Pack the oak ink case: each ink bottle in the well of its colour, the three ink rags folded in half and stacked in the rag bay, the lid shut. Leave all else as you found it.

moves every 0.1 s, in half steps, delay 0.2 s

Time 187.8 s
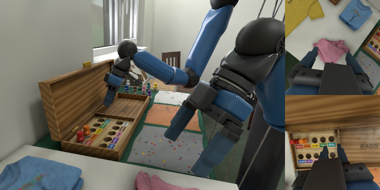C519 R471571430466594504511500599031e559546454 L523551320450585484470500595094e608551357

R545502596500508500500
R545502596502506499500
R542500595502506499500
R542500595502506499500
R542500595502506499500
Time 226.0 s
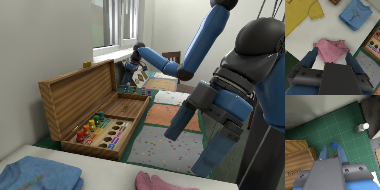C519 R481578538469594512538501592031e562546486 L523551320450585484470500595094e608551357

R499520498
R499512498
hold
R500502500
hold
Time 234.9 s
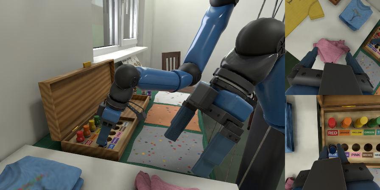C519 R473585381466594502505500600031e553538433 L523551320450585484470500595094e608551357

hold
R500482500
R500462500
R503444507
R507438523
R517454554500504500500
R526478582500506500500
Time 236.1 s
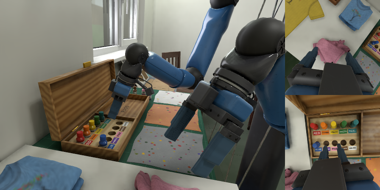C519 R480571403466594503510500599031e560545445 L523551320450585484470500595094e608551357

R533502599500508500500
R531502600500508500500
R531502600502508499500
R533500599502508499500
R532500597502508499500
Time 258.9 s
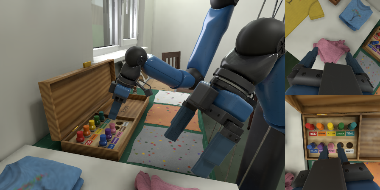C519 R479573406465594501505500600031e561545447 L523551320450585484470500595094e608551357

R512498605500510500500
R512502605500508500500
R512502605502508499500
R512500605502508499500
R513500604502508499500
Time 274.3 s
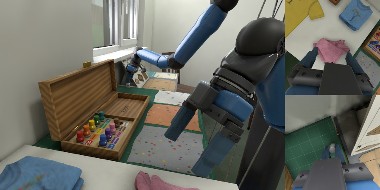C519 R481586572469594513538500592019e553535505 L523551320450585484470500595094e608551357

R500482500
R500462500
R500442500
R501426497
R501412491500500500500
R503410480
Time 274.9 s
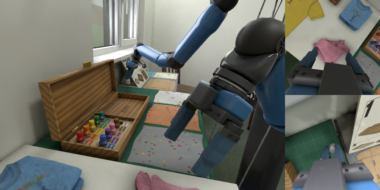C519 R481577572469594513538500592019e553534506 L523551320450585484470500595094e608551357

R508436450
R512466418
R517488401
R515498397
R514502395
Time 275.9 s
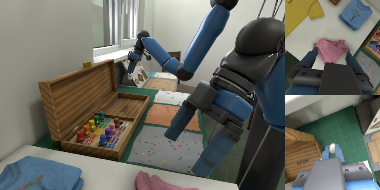C519 R486560530468594514539500592019e561545485 L523551320450585484470500595094e608551357

R502500396497490499500
R499502395497490499500
R495502396500490500500
R495500396500488500500
R495500395498488501500
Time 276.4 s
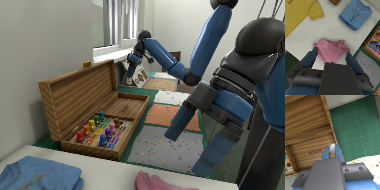C519 R487560501468594511532499595019e568549474 L523551320450585484470500595094e608551357

R495500395498490501500
R495500396498490501500
R495500396497488499500
R495500396499488498500
R495500396500490500500
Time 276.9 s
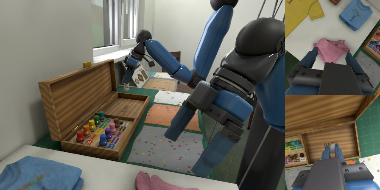C519 R485560473466594508522500598019e571550467 L523551320450585484470500595094e608551357

R495500395498490501500
R495498395498488501500
R495498396498488501500
R496502398498490501500
R496514403499490498500
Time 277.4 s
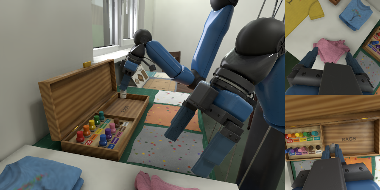C519 R484560444466594505512499599019e568549461 L523551320450585484470500595094e608551357

R496530413499490498500
R497550443498494501500
R499562477
R500558496
R499544503
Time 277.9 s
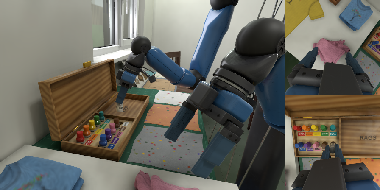C519 R483569423466594502505499600019e566548454 L523551320450585484470500595094e608551357

R501532502
R501520502
R500510500
hold
hold
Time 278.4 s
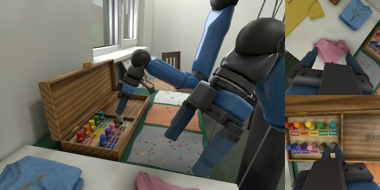C519 R483578423466594502505500600019e570549456 L523551320450585484470500595094e608551357

R501500502
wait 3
R500500500
R500502500
R501506502
R501508502
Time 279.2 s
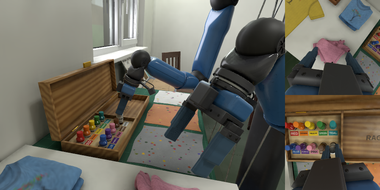C519 R483579423466594502505500600019e570549456 L523551320450585484470500595094e608551357

R500508500
R500508500
R500510500
R500510500
R500510500
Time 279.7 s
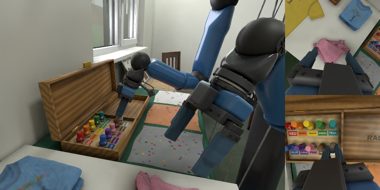C519 R483581423466594502505500600019e571550457 L523551320450585484470500595094e608551357

R500510500
R500510500
R500510500
R500508500
R500504500
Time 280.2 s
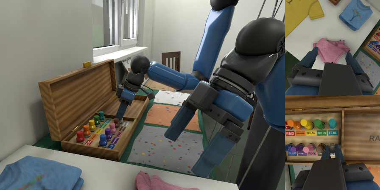C519 R483584423466594502505500600019e571550457 L523551320450585484470500595094e608551357

hold
hold
R500502500500500500514
R500502500500500500512
hold
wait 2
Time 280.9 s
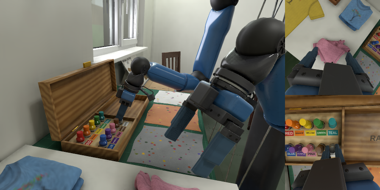C519 R483585423466594502505500600019e572550457 L523551320450585484470500595094e608551357

hold
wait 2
R500482500
R500464500
R500446500
R503434501
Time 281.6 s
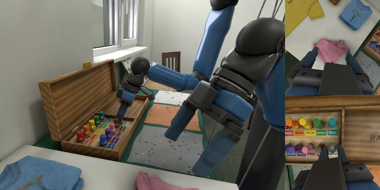C519 R483584423466594502505500600031e571550457 L523551320450585484470500595094e608551357

R500428500
R500432500
R500446500
R500462500
R500482500
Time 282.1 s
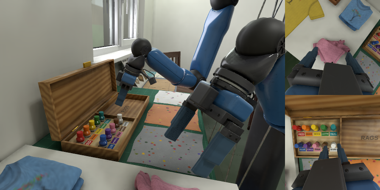C519 R483567423465594502505500600031e566548454 L523551320450585484470500595094e608551357

R500494500
hold
hold
B498500497
B493498487
B486496473
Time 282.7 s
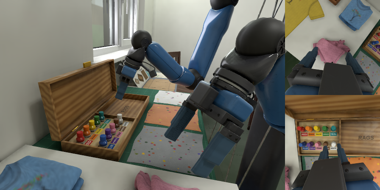C519 R483561423466594502505500600031e564547453 L523551320450585484470500595094e608551357

B479495459
B472494447
B467493438
B464492432
B463492429
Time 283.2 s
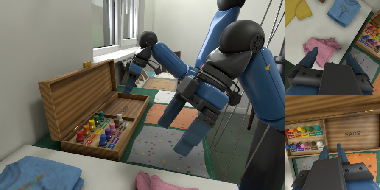C519 R492562444466594506517500599031e576547465 L519551337449585491482500598094e609551364

B462493428
B463493430
B467493436
B471494445
B477495455
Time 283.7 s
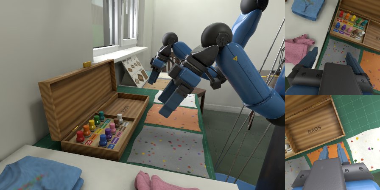C519 R522562488469594514542500591031e608548485 L520551377448585504509500600094e613551379

B484496467
B491498482
hold
hold
hold
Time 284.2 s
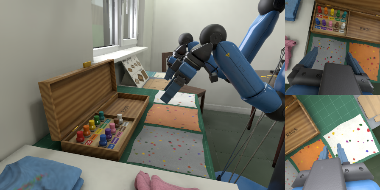C519 R544561508471594519555500583031e628548492 L526550399449585512524500597094e617551386

hold
hold
R503502497500494500513 L504502505497504499460
R502506493501488497500 L504508509497510497460
R503510490502482495500 L506514515497516497460
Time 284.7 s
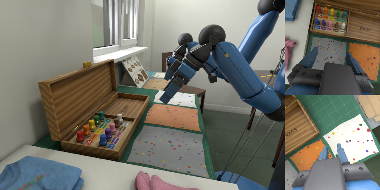C519 R543562508471594519555500583031e628547492 L525551399449585512524500597094e617551386

R504512488502476495500 L508518520494520496500
R505514485502470495500 L510520524491522495500
R505514485502466495500 L511522528491526495465
R506516483502466493500 L513524527491528495500
R506518483502466493500 L513524527491528495500
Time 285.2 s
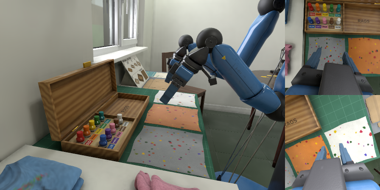C519 R544564505472595515538497592044e630548492 L527555403454588515538504592064e617551387

R506518483503466492500 L510524526491526493500
R506518483503466492500 L510524526491526493500
R506516483502466495500 L510522526491528495500
R504516483502466495500 L513522527491528495500
R506516483503464492500 L513524527491526495500
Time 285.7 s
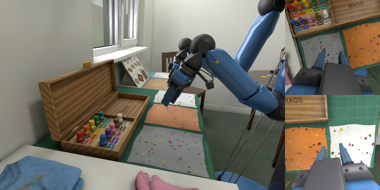C519 R545569500475596509506493600044e632549491 L530562411464591518561509579044e618551388

R506516483503466492500 L512524525491526495500
R506516483502466493500 L512524525491528493500
R507518484502466493500 L512522525491528493500
R507518484502466495500 L512524525491526495500
R507516484502466495500 L510524526491526495500
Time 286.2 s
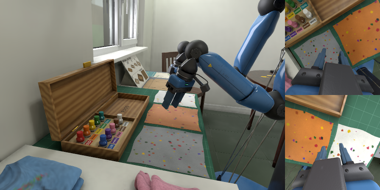C519 R547574495479598503472491596044e632549491 L533568418473595518580511559044e617551389

R507516484503466492500 L510522526491528495500
R506516483503466492500 L511522523491528495500
R506516483502466493500 L511524523491526493500
R507516484502466493500 L512524525491526493500
R507516484504466494500 L512522525491528495500
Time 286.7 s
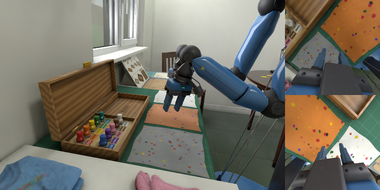C519 R549579491485599500442491581044e632549490 L536575425483597515593511535044e615550391

R507516484504466494500 L512522525491528495500
R507516484502466493500 L511522523491526495500
R507516484502466493500 L511522523491526495500
R507518486503466492500 L510522524491526495500
R507516486504466494500 L510522524491526495500
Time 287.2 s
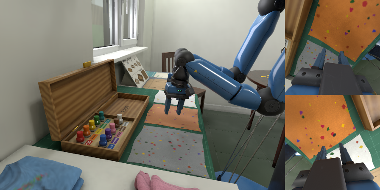C519 R550584486492600498418494558044e631548489 L540581432492599510599507509044e613550394

R506514487502470495500 L511520522491524495500
R506512489500474496500 L509516518492520497500
R505508491500480496500 L505512513495516498500
R503506492501486497500 L504510509497512497500
R500504496501490497500 L503506507497508497500
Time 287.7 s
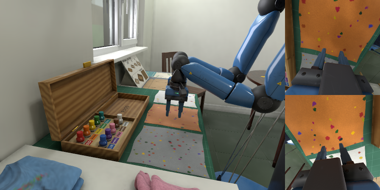C519 R552588483498600499405498531044e631548488 L542587438498600502599502486044e610549397

R501504497501494497500 L502504506497506499500
R501502497500496500500
hold
L502500499
hold
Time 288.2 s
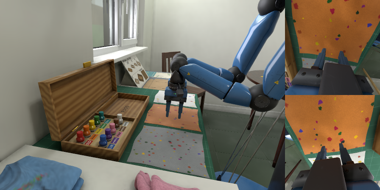C519 R552589481500600500402500522044e630548488 L543589440500600500598500478044e609548399

hold
hold
R502510499 L497510499
R501520497 L497520499
R501526497 L497526497
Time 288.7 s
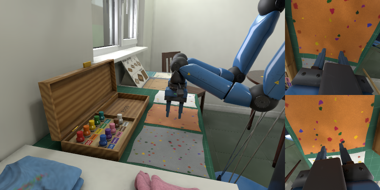C519 R552589481500600500402500522044e630548488 L543589439500600500598500478044e610548399

R499524498 L495524498
R501518497 L497518499
R499510498 L498512501
R500506500
hold
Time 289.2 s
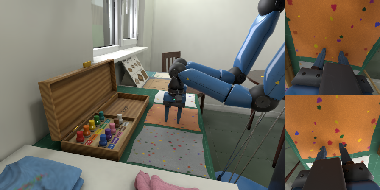C519 R553596481500600500402500522044e631548488 L542595439500600500598500478044e610548398

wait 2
L500500500
R499500498 L500502500
R499502498 L500504500
R500502500
hold
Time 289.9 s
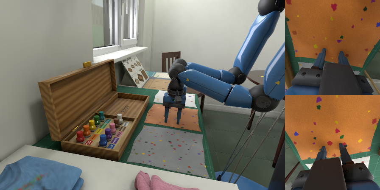C519 R552596481500600500402500522044e631548488 L542596439500600500598500478044e610548398

R500502500 L500502500
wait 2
R500502500500500500490 L500504500500500500490
R500502500500500500490 L500504500500500500490
R500502500500500500490 L500504500500500500490
R500504500
R500504500500500500490 L499504498500500500490
R500502500500500500490 L499504498500500500490
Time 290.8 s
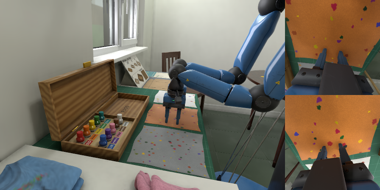C519 R552596481500600500402500522035e631548488 L542596439500600500598500478034e610548398

R500502500500500500490 L500504500500500500490
R498504501500500500490 L500504500500500500490
R498504501500500500490
R498502501500500500492 L499506498500500500490
R501502502500500500494 L499504498500500500490
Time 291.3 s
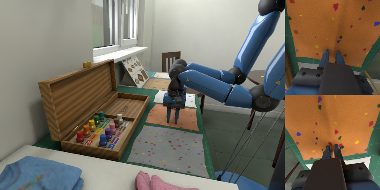C519 R553596480500600500402500522012e631548488 L542596439500600500598500478025e610548398

R501504502 L499504498500500500490
hold
hold
L502504499499500498493
L502506499499500498492
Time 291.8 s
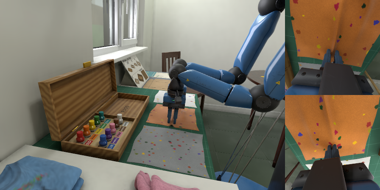C519 R552596481500600500402500522005e631548488 L542596439499600500598501478015e610548398

L501506497499500498492
L501504497
hold
L502504499500500500495
hold
L502506499
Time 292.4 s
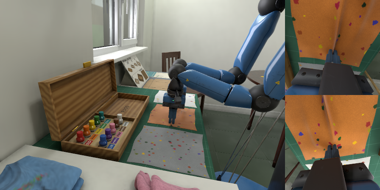C519 R552596481500600500402500522004e631548488 L542596439500600500598500478004e610548398

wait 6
L502504499
hold
hold
L502506499
hold
hold
hold
L502504499
hold
L502506499
hold
hold
hold
L502504499
hold
hold
L502506499
hold
hold
hold
L502504499
hold
L502506499
hold
hold
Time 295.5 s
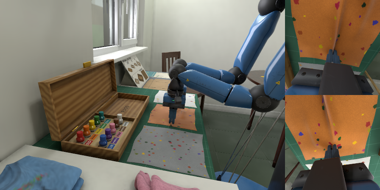C519 R552596481500600500402500522004e631548488 L542596439499600500598501478002e610548398

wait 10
R500502500500500500497
hold
hold
R501504502
hold
hold
R501494502503500501500 L502494499501500502500
R499482503502500506500 L501482497502500506500
R498466501503500512500 L497466499502500510500
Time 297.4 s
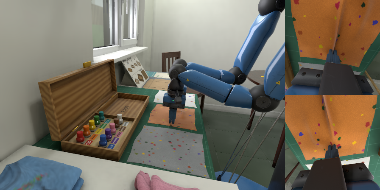C519 R552596480499600499402500522002e631548488 L542596439499600500598501478002e610548398

R496452501504500516500 L498454501501500514500
R496442501505500517500 L498444501503500518500
R494434500506500521500 L497436499504500520500
R494428500507500523500 L496426500504500522500
R492422501506500526500 L494422502505500524500
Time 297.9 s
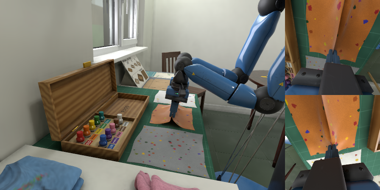C519 R552586481488599502403488522002e635549488 L541586439488599503597512478002e613549396

R488420503506500526500 L493420503506500526500
R482422503506500526500 L486420503507500528500
R465428505506500526500 L469428504506500526500
R448440510504500522500 L449442507504500520500
R433462511503500514500 L432462512503500512500
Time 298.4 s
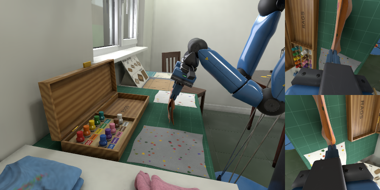C519 R549565481465593508409464520002e637550487 L539565440465593508591536479002e616550396

R423482513 L423482513500500506500
R420494515501500502500 L422494514
R422498514501500502500 L422498514501500504500
R423500513501500504500 L423498511
R423498511 L423498513
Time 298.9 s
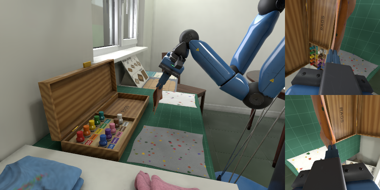C519 R530556485455589510413454519002e624546486 L521556443456589510587545480002e605546402

R423498513 L422500514
R422500514499500503500 L422500514501500504500
R421502512500500504500 L421500512
R423500513 L423500511
R430498513 L430498513
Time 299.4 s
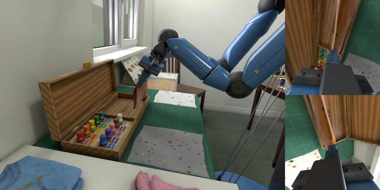C519 R509555488454588511414453519002e608538487 L500556447455588511586547480002e590539407

R435498511501500502500 L435498511500500504500
R445500509 L444500510
R454500508 L454500508
R460500507499500503500 L462498507
R468500506 L468500506
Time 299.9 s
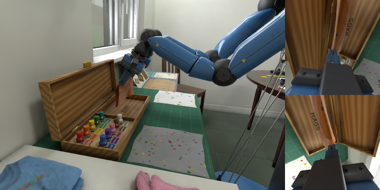C519 R490555492453587511415452519002e594527488 L480556450453588511585548480002e577529411

R475500503501500502500 L475500503501500502500
R482498503 L482498503
R489498500 L488498503
R494498500 L494498500
L497500499
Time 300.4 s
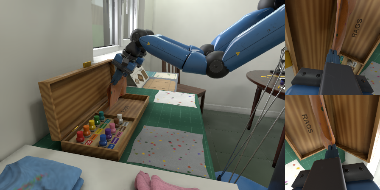C519 R481556493452587511415451519002e588521488 L472556451452587511585549480002e571523413

hold
hold
R500500500
hold
hold
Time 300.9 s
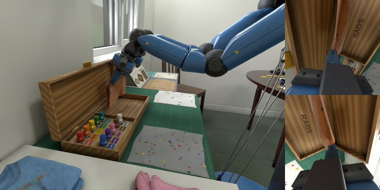C519 R480555493452587511415450519002e587520488 L471556451452587511585549481002e570522413

hold
hold
hold
hold
hold
